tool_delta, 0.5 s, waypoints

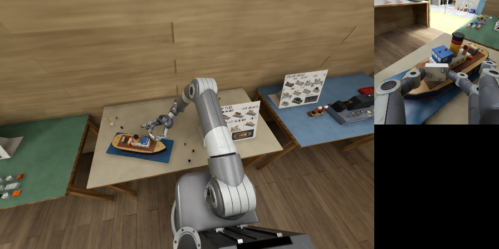R -233 804 465, -64 42 -64, -71 -2 70, 42, tips 0 -35 176, 30 103 173, 0 31 178, -30 105 172. Base. Camera 926, 0 82 57, 100 0 0

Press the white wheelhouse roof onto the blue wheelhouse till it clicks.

R522501489500501499486t500512497i500505496m500482495r500496502 B500500500
